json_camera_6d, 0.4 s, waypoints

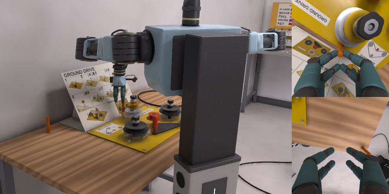R 425 -70 1719, -2 95 30, 39 -26 88, 28, tips 19 -22 131, 19 22 131, -19 22 131, -19 -21 131. L -136 15 1601, -2 95 30, -3 30 -95, 9, tips 19 12 131, 19 -13 131, -19 -7 128, -19 6 128. Base. Camera 608, 2 -95 -30
{"right": {"position": [0.425, -0.070, 1.719], "rotation": [-0.918, -0.137, 0.371, 0.395, -0.263, 0.880], "gripper": 0.028, "thumb": [0.019, -0.022, 0.131], "index": [0.019, 0.022, 0.131], "middle": [-0.019, 0.022, 0.131], "ring": [-0.019, -0.021, 0.131]}, "left": {"position": [-0.136, 0.015, 1.601], "rotation": [0.999, 0.031, -0.024, -0.032, 0.301, -0.953], "gripper": 0.009, "thumb": [0.019, 0.012, 0.131], "index": [0.019, -0.013, 0.131], "middle": [-0.019, -0.007, 0.128], "ring": [-0.019, 0.006, 0.128]}, "base": [0.000, 0.000, 0.000]}

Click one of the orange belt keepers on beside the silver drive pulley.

{"right": {"position": [0.425, -0.070, 1.720], "rotation": [-0.919, -0.137, 0.371, 0.395, -0.263, 0.880], "gripper": 0.028, "thumb": [0.019, -0.022, 0.131], "index": [0.019, 0.022, 0.131], "middle": [-0.019, 0.022, 0.131], "ring": [-0.019, -0.023, 0.131]}, "left": {"position": [-0.137, 0.031, 1.607], "rotation": [0.999, 0.031, -0.024, -0.032, 0.302, -0.953], "gripper": 0.000, "thumb": [0.019, 0.005, 0.127], "index": [0.019, 0.000, 0.126], "middle": [-0.019, -0.002, 0.126], "ring": [-0.019, 0.002, 0.126]}, "base": [0.000, 0.000, 0.000]}
